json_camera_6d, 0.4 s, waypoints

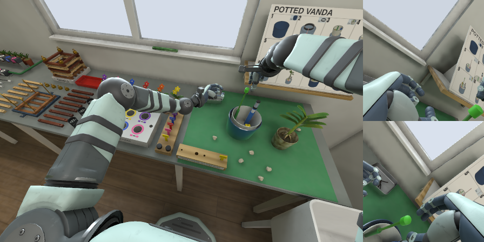R 281 -142 576, 4 60 80, 26 -78 57, 30, tips 12 18 104, 20 60 106, 5 60 105, -8 34 55. L 192 -132 653, 100 5 2, -3 75 -66, 13, tips 14 -21 91, 14 -58 92, 5 -37 62, -8 -34 55. Base. Head 15 51. Camera 1444, 0 -62 -78
{"right": {"position": [0.281, -0.142, 0.576], "rotation": [-0.963, -0.185, 0.194, 0.264, -0.776, 0.572], "gripper": 0.030, "thumb": [0.012, 0.018, 0.104], "index": [0.020, 0.060, 0.106], "middle": [0.005, 0.060, 0.105], "ring": [-0.008, 0.034, 0.055]}, "left": {"position": [0.192, -0.132, 0.653], "rotation": [0.047, -0.655, -0.754, -0.029, 0.754, -0.657], "gripper": 0.013, "thumb": [0.014, -0.021, 0.091], "index": [0.014, -0.058, 0.092], "middle": [0.005, -0.037, 0.062], "ring": [-0.008, -0.034, 0.055]}, "base": [0.000, 0.000, 0.000], "head": [0.255, 0.895]}

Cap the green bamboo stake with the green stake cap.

{"right": {"position": [0.283, -0.141, 0.580], "rotation": [-0.963, -0.186, 0.194, 0.265, -0.776, 0.572], "gripper": 0.030, "thumb": [0.013, 0.019, 0.104], "index": [0.020, 0.060, 0.106], "middle": [0.005, 0.061, 0.105], "ring": [-0.008, 0.034, 0.055]}, "left": {"position": [0.192, -0.132, 0.654], "rotation": [0.048, -0.655, -0.754, -0.028, 0.754, -0.657], "gripper": 0.013, "thumb": [0.014, -0.021, 0.091], "index": [0.014, -0.058, 0.092], "middle": [0.005, -0.037, 0.062], "ring": [-0.008, -0.034, 0.055]}, "base": [0.000, 0.000, 0.000], "head": [0.254, 0.895]}
